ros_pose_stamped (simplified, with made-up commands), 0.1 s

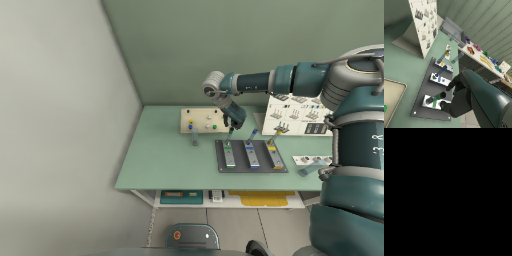R 515 -175 1037, -1 0 -100, -25 -97 0, 15, tips 15 26 124, 15 69 125, 6 43 74, -10 40 66, -21 39 60. Base. Camera 131 -2 1476, 64 1 -77, 2 -100 0
pose: {position: {x: 0.5151, y: -0.1749, z: 1.0374}, orientation: {x: 0.992, y: -0.126, z: -0.003, w: 0.002}}
gripper: {position: 0.0151}
thumb: {thumb_x: 0.0152, thumb_y: 0.0256, thumb_z: 0.1242}
index: {index_x: 0.0148, index_y: 0.0686, index_z: 0.1253}
middle: {middle_x: 0.0061, middle_y: 0.0430, middle_z: 0.0737}
ring: {ring_x: -0.0098, ring_y: 0.0402, ring_z: 0.0656}
little: {little_x: -0.0215, little_y: 0.0391, little_z: 0.0596}
base: {forward: 0.0000, left: 0.0000, turn_left: 0.000}

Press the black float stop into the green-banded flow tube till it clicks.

pose: {position: {x: 0.5171, y: -0.1617, z: 1.0368}, orientation: {x: 0.992, y: -0.126, z: -0.003, w: 0.002}}
gripper: {position: 0.0144}
thumb: {thumb_x: 0.0151, thumb_y: 0.0256, thumb_z: 0.1237}
index: {index_x: 0.0146, index_y: 0.0682, index_z: 0.1252}
middle: {middle_x: 0.0058, middle_y: 0.0434, middle_z: 0.0740}
ring: {ring_x: -0.0099, ring_y: 0.0401, ring_z: 0.0654}
little: {little_x: -0.0207, little_y: 0.0392, little_z: 0.0591}
